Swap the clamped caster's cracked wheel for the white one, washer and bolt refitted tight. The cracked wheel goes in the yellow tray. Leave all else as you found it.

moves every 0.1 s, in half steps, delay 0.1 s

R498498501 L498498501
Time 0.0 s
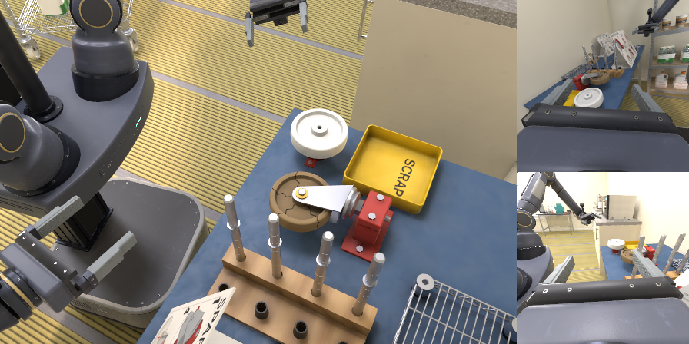C554 R442636326559509580581490442110e365576316 L509643441499508400404529503110e458579501

B500505496
B499517487
B498533475
B497545466
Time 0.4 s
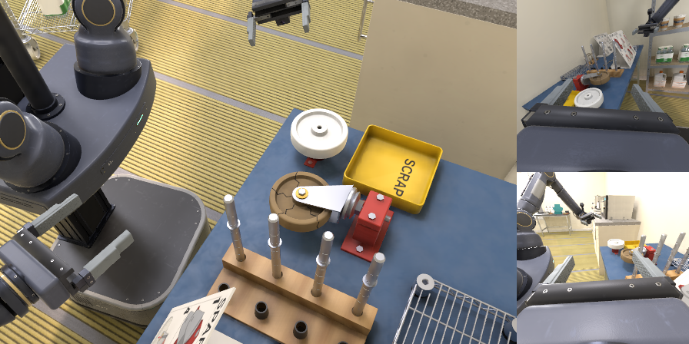C554 R441636329561509579579490439110e364576320 L510643442496508400405529506110e460579503

B497553460
B497552461
B498547464
B499535473
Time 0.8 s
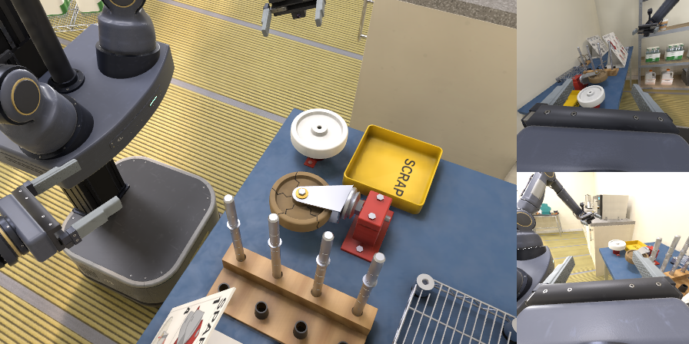C554 R435636344570509571571490431110e358576342 L517643449485507401406529517110e474579514

B499519485
hold
hold
hold
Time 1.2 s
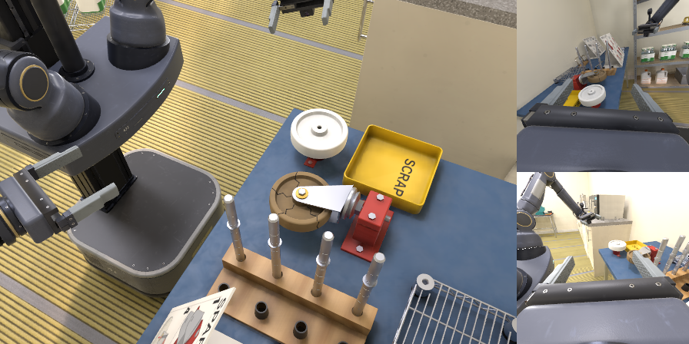C554 R434636349573509568569490428110e356576353 L520643450481508402407529520110e481579518

hold
hold
hold
hold
R511496505493500510460 L477506484513500493460
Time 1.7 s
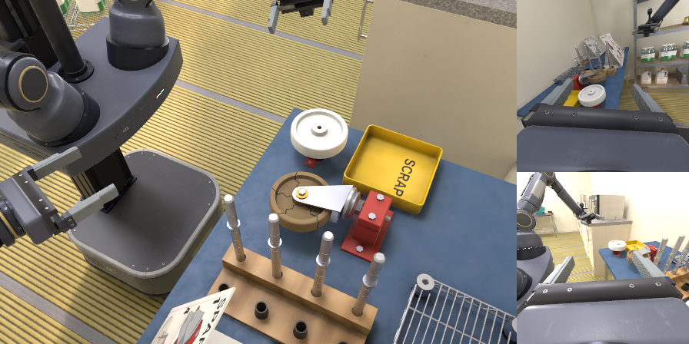C554 R434636349573509568569490428110e356576353 L520643450481508402407529520110e481579518

R526492511485500519460 L457514467525498485460
R533492512482500522460 L450516460532498481460
R534494511483500520460 L452518460532498481460
R538494512484500523460 L454518459531498480467
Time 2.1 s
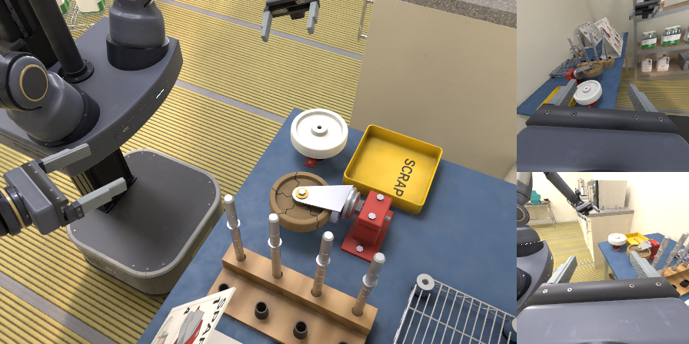C554 R439635350571523567570492429093e359571358 L513646444483524404409534525089e474572515

R543494510484500523460 L454520459531500480500
R545496510482500522470 L454522459531500480500
R548498510482500522500 L457524456529498478500
R553498512482500522500 L458526454529498475500
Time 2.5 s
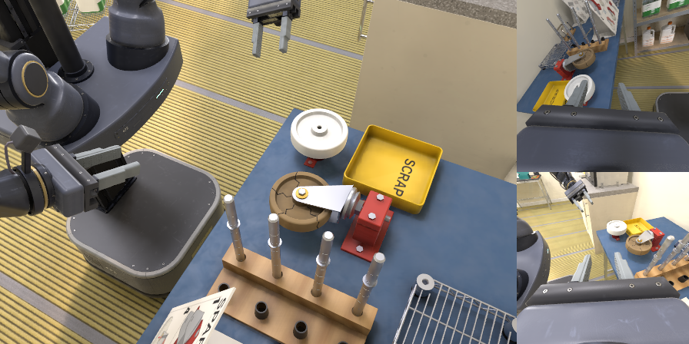C554 R447634352566540564571494430043e363567362 L504650435488545411414540531056e464565513

R554500510482500522500 L462526456529498475500
R560500510482500522500 L464530451528498474500
R560502510481500520500 L469532451526496475500
R562504510481500520500 L472536448525496474500
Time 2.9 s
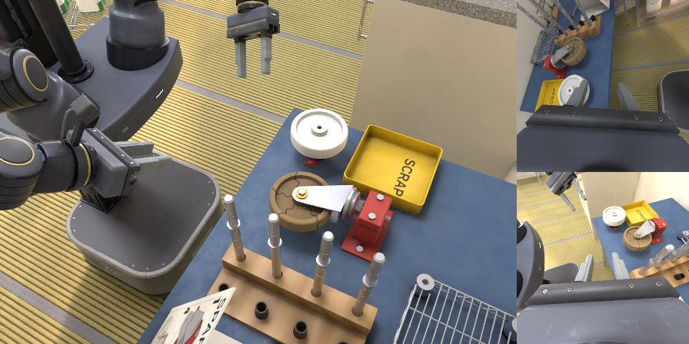C554 R461634355556560557572497431034e368567361 L495657423501566425422548541056e459562509

R565504510482500522500 L475538445522496468500
R568506510482500522500 L483542442518496467500
R569510508481500520500 L492544442515496467500
R572512508481500520500 L499544441509496464500
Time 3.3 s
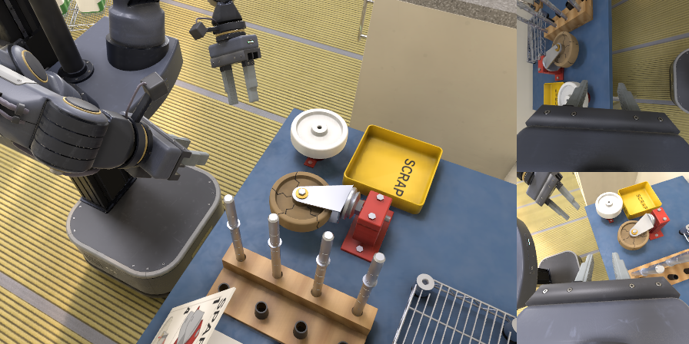C554 R475636356545576548573500432034e378570356 L490665411518575437432556548056e462562497

R572514508481500520500 L504542440502496463500
R571518510481500520500 L514536445494494463500
R571520510479500519500 L517530447488494463500
R572524508479500519500 L520524450484494465500
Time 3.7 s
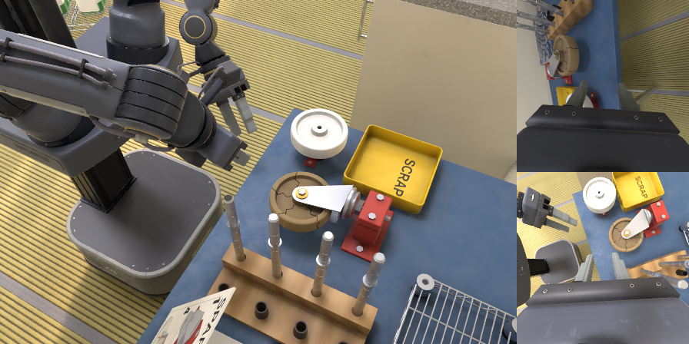C554 R491639358532588536573502432034e397574354 L491675398540570440448571548056e476572481

R568526507481500517500e598538514 L522516457481494468500
R565532507481500517500e598544519 L520512464478496471500
R562538507479502519500 L519508466475496471500
R555544506479502519500 L519504468475496471500
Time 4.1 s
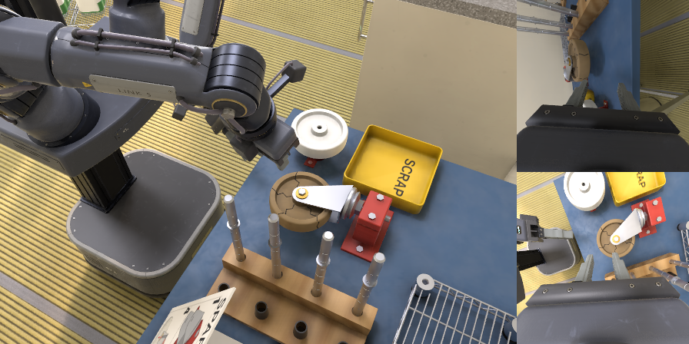C554 R506645359518596523573502432034e418582357 L495679388557549434466587535056e485586466

R548548505478500517500 L518502470475496471500
R534550502481500515500 L515498473474496472500e505558446
R521548504483502512500 L512496476473496474500e502560449
R510540501486502509500 L509492479474496475500
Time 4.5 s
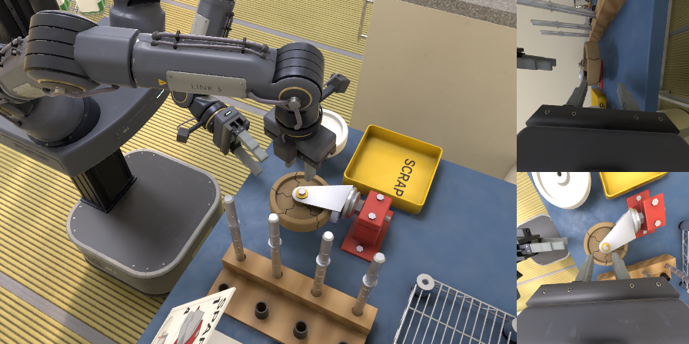C554 R517656360505600508573501431034e436592366 L500680381567523429484597517056e488600454

R504528501492500506500 L508492483477496478500
R500516500494500503500 L505494489486498486500
R497506500 L501496496493500493500
R497500503
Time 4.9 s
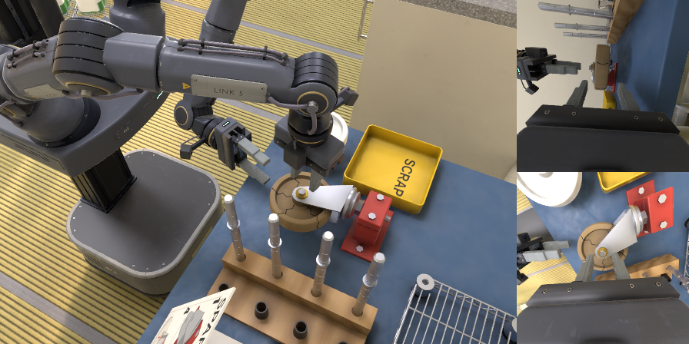C554 R519663360500600500572500431034e441596369 L502679377570502429499600502056e488610446

hold
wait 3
R497498503 L497496500
hold
hold
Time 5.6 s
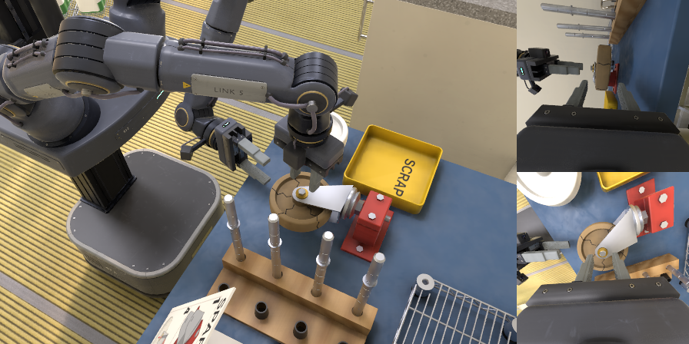C554 R519663360500600500572500431034e441596369 L502678377570500429500600501056e488610446

hold
R496506502500512500485
R494514500500524500500
R494518500500528500500
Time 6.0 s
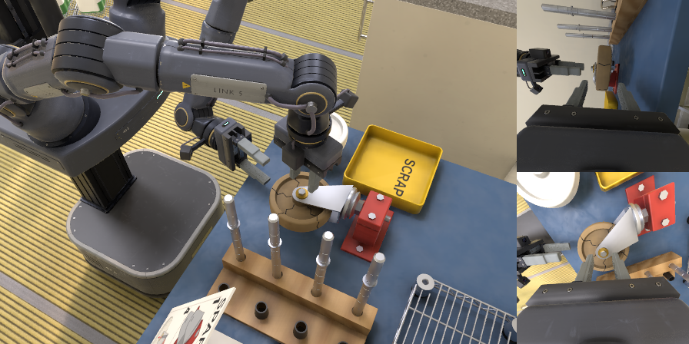C554 R518664360500600500570500428034e441596369 L502678377570500429500600501056e488610446

R494518500500528500500
R494518500500528500500
R494518500500526500500
R496516502500516500500
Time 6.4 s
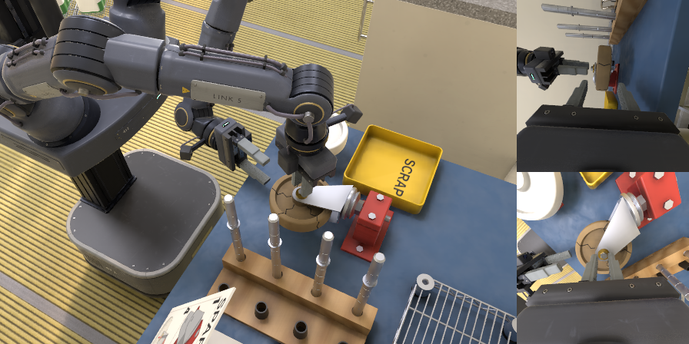C554 R518668360500600500553500415019e441596369 L502678377570500429500600501056e488610446

R499512501
R499508501
R499506501
hold
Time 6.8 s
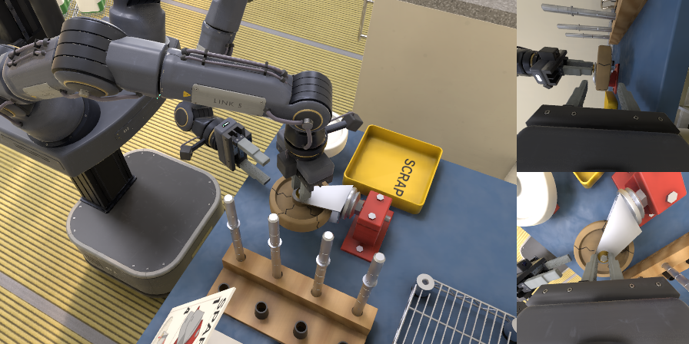C554 R517671359500600500547500412019e441596369 L502678377570500429500600501056e488610446

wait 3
R499498501500500500481
R500496500
hold
R499496501500498500500
R497498503500484500500
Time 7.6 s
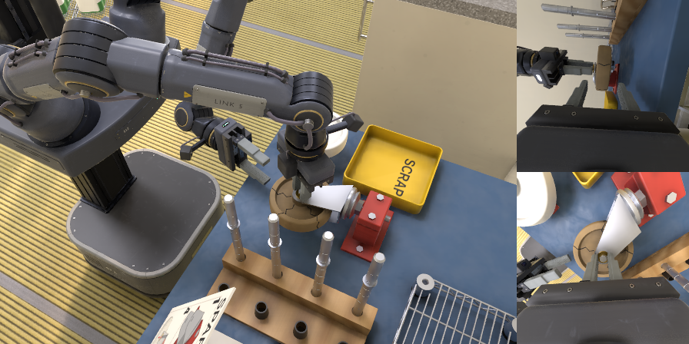C554 R518671359500600500547500412017e441597369 L502678377570500429500600501056e488610446

R497498503500468500500
R497498503500448500500
R497498503500432500500e500512486
R497498503500414500500
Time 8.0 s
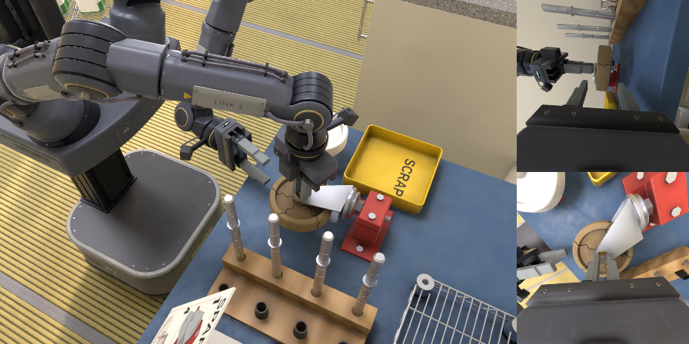C554 R518671359500600500566500425012e441597368 L502678377570500429500600501056e488610446

R497496503500400500500
R496496504501396501500
R496496504501396501500
R496498504501394501500
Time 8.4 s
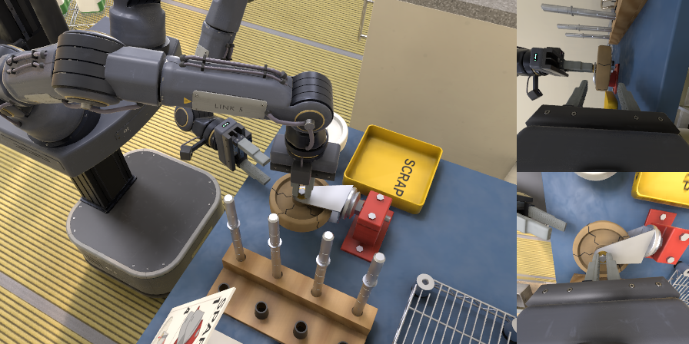C554 R518671359500600500599500484012e440599365 L502678377570500429500600501056e488610446

R496498504501396501500e500516486
R496498504500396500500
R496498504500392500500
R496498504501394501500
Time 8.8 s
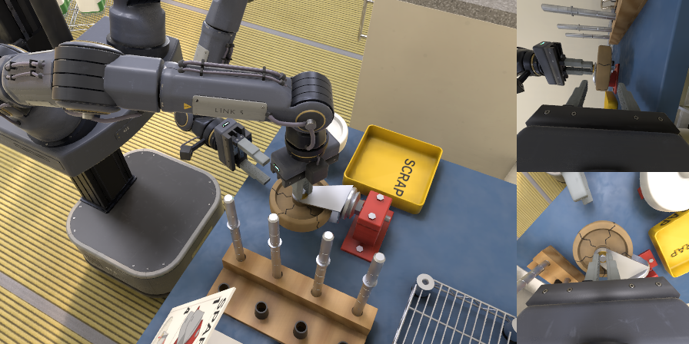C554 R518671359500600500586500551012e440601362 L502678377570500429500600501056e488610446

R494496503500394503500
R494496503499396501500e501518490
R494496503499396501500
R494498503500394503500 L497498503
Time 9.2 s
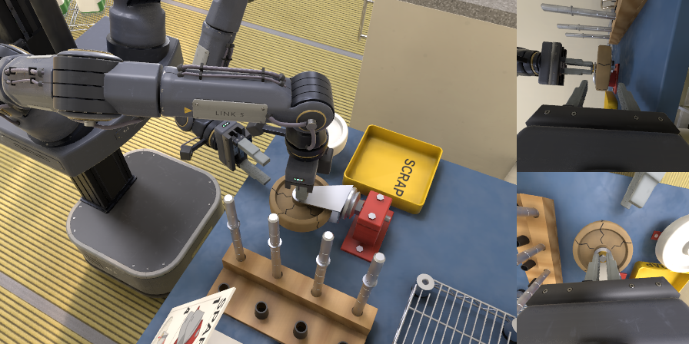C554 R518671359501600500516500599012e439603360 L502678377570500429500600501056e488610446

R494498503500394503500
R494498503499394501500
R494498503500392500500
R494498503500394500500e503516489
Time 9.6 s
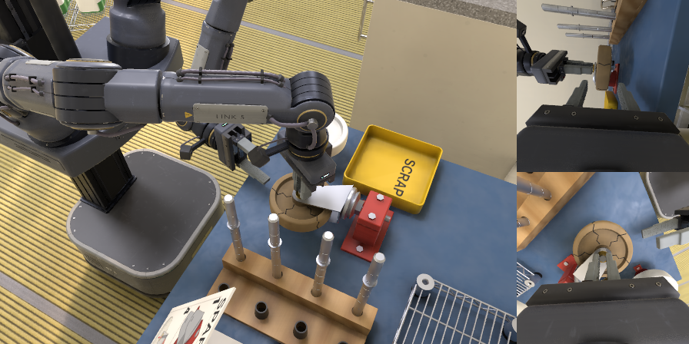C554 R518671359501600500442500581012e439605359 L502678377570500429500600501056e488610446

R496498502499396501500
R496496502499394501500
R496496502500394500500
R496496502500394500500
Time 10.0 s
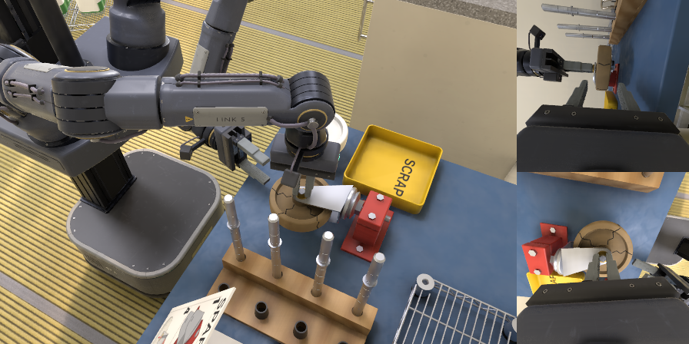C554 R518671359500600500401500516012e439607357 L502678377570500429500600501056e488610446

R496496502500394500500e503518491
R496496502500396500500
R496498502500404500500
R496498502499438501500
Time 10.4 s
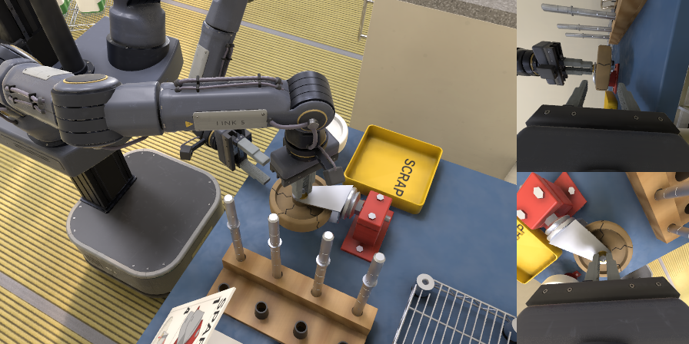C554 R518671359500600500419500441012e439609355 L502678377570500429500600501056e488610446

R496498502499478501500
hold
hold
R497498503500500500510
R497498503500500500508
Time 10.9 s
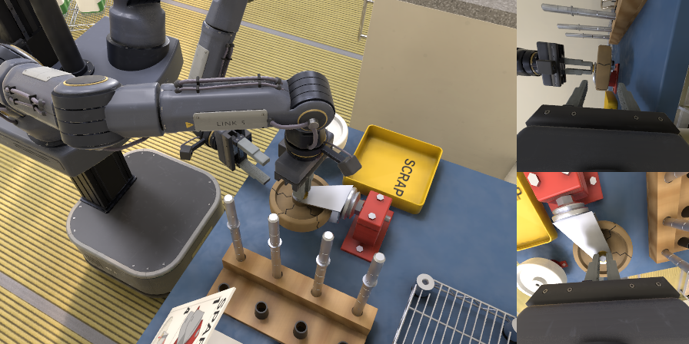C554 R518671359500600500438500421012e439610355 L502678377570500429500600501056e488610446

hold
hold
R497498500500524500500
R499498501500566500500
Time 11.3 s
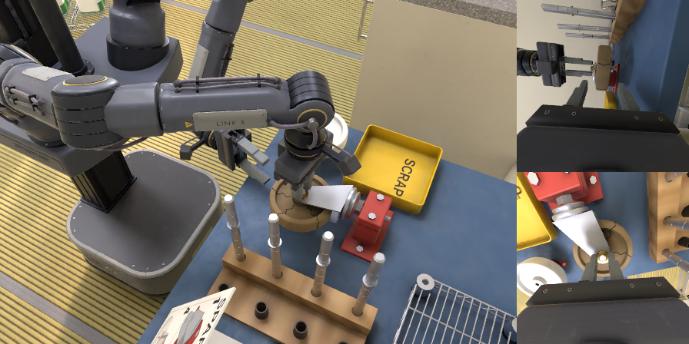C554 R518671359500600500437500422020e439610355 L502678377570500429500600501056e488610446

R499498501500598500500
R499498501500608500500e504496507
R499498501500606500500
R499498501500608500500
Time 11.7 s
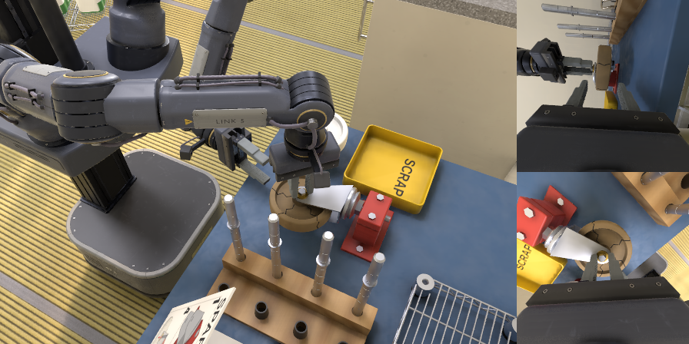C554 R518671359500600500402500482020e439608356 L502678377570500429500600501056e488610446

R499496501500608500500e504496507
R499496501500606500500
R499498501500608500500
R499498501500608500500
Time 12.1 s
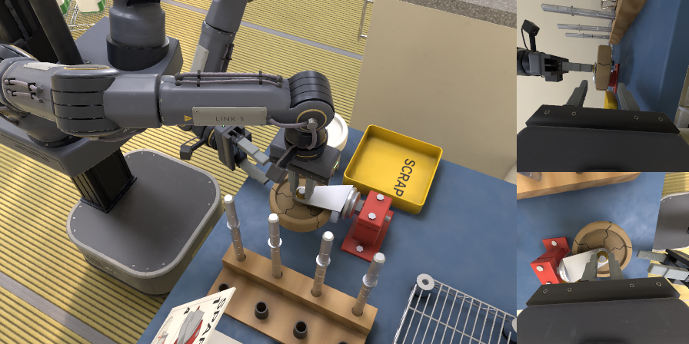C554 R518671359500600500419500558020e439606358 L502678377570500429500600501056e488610446

R499500501500608500500
R499498501500608500500e504498507
R497498503500606500500
R497498500500608500500
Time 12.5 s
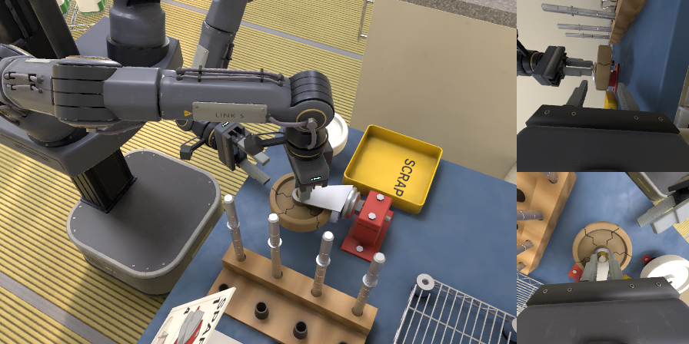C554 R518671359500600500486500599020e439604359 L502678377570500429500600501056e488610446

R499498501500608500500
R499498501500608500500
R497498503500606500500e504498507
R499498501500608500500
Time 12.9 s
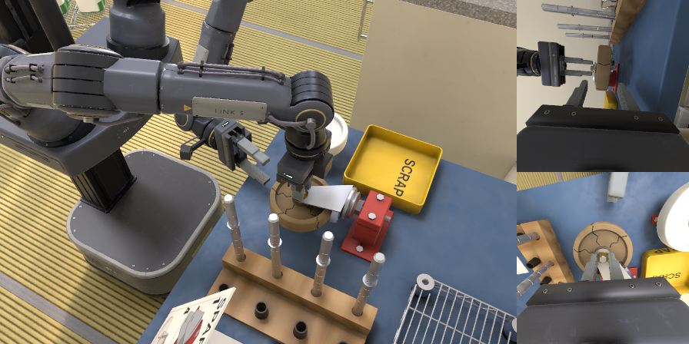C554 R518671359500600500562500579020e440602362 L502678377570500429500600501056e488610446

R497498500500608500500
R499498501500606500500
R497498503500606500500
R499498501500606500500
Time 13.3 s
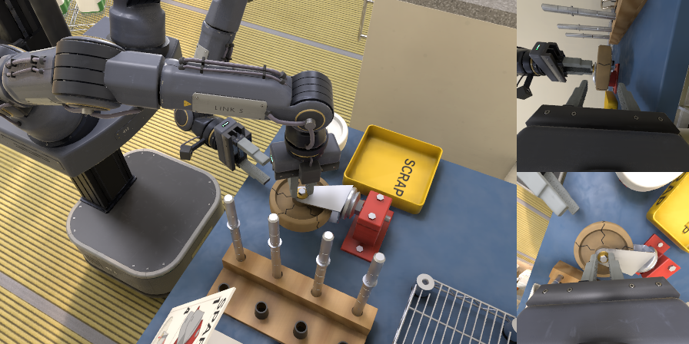C554 R518671359500600500598500519020e440600364 L502678377570500429500600501056e488610446

R499498501500608500500e503496508
R499498501499606499500
R499498501499608499500
R499498504500608500500
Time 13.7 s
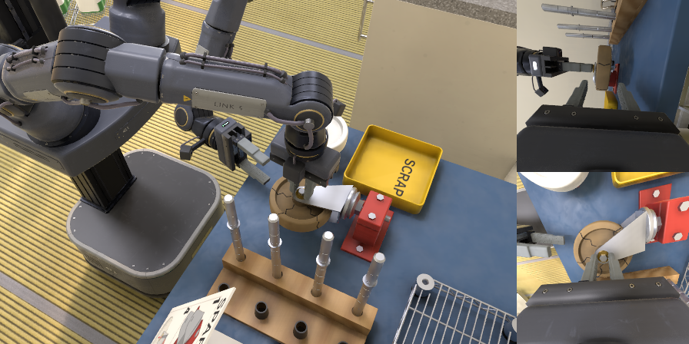C554 R518671359500600500576500435020e441598366 L502678377570500429500600501056e488610446

R497498503500582500500
R497498500500542500500
R499498501
hold
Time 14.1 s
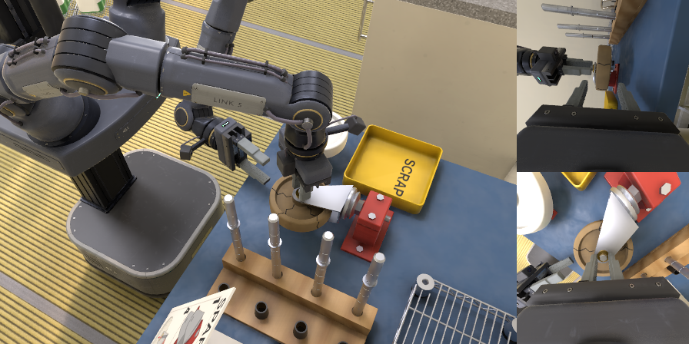C554 R518671359500600500537500407020e441596369 L502678377570500429500600501056e488610446

hold
R499498501500498500480
hold
hold
hold
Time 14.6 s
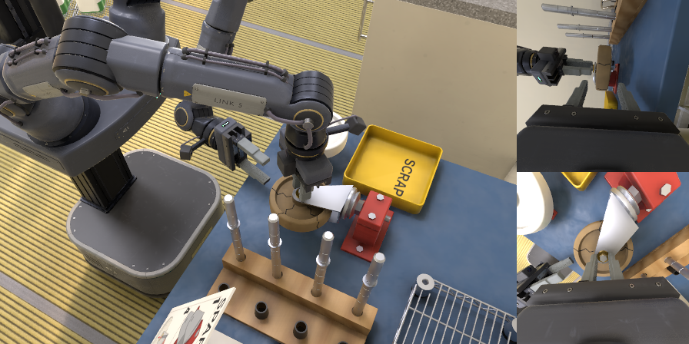C554 R518671359500600500538500407014e441596369 L502678377570500429500600501056e488610446

hold
hold
R497500503500476500500e498508493
R497498503500434500500
